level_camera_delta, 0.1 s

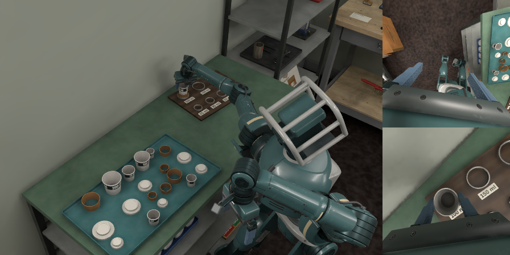R -10 1341 1791, -14 90 40, 94 0 33, 56. L 150 994 698, 0 100 0, -44 0 90, 110. Base. Camera 1422, 2 67 74, 100 -2 0

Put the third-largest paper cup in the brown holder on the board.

R500515500500500500499 L500500500 B500500500
